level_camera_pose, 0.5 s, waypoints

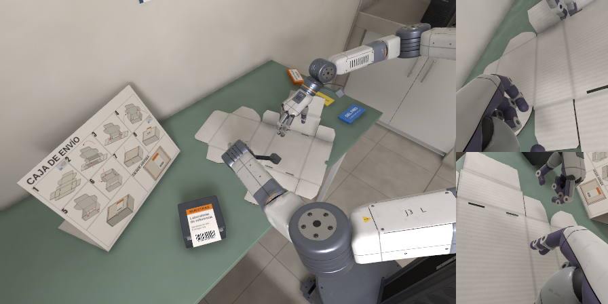R 241 686 737, -1 100 -1, -82 -2 -57, 96, tips 15 -12 123, 24 104 125, 6 106 126, -10 40 66, -21 39 59. L 53 718 586, 1 99 12, -9 12 -99, 28, tips 16 -17 106, 16 -77 108, 6 -44 74, -10 -40 66, -21 -39 59. Base. Camera 764, 0 75 66, 100 0 0
R560671434499600499418498443096t500500500i500500500m500500500r500500500l500500500 L513680397501599512491512401028t500500500i500500500m500500500r500500500l500500500 B500500500

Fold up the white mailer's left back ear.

R560687434i500501500l501500500 L513687397
